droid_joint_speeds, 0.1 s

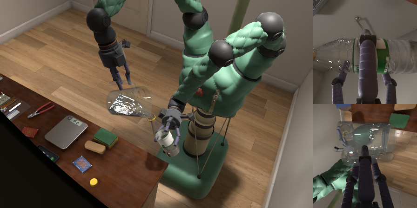R joints 8 23 7 85 0 67 -44, 550 -237 369, -4 35 -94, 59 -75 -30, 32. L joints -30 54 65 64 -138 101 67, 542 -36 162, 97 24 8, 5 11 -99, 82. Torso joints 273. Camera 1156 185 1034, -63 -29 -72, -49 87 8

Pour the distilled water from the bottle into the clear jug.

[0.00, 0.00, 0.00, 0.00, 0.00, 0.00, 0.00, 1.00, 0.00, 0.00, 0.00, 0.00, 0.00, 0.00, 0.00, 0.28, 0.000]
